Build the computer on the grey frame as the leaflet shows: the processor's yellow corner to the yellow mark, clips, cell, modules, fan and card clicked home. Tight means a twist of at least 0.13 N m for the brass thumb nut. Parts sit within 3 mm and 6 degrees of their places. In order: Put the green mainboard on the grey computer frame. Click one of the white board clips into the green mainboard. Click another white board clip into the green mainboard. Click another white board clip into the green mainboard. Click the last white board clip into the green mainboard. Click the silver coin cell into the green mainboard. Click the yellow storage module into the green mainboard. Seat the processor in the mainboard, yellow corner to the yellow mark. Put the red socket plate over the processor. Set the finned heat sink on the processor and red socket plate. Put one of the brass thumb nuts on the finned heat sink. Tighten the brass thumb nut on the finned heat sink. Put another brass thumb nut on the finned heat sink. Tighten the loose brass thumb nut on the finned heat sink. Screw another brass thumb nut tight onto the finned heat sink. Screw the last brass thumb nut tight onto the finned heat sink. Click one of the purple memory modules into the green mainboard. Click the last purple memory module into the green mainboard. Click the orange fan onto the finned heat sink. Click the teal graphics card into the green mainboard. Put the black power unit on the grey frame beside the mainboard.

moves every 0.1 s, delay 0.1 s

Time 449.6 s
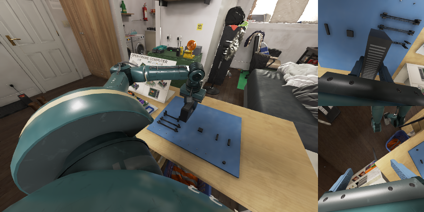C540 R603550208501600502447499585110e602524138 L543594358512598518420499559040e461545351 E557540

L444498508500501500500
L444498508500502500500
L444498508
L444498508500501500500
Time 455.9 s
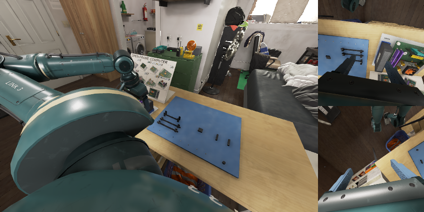C540 R603551208501600502447499585110e602524138 L482580345513598517423499564085e406524304 E557540

done
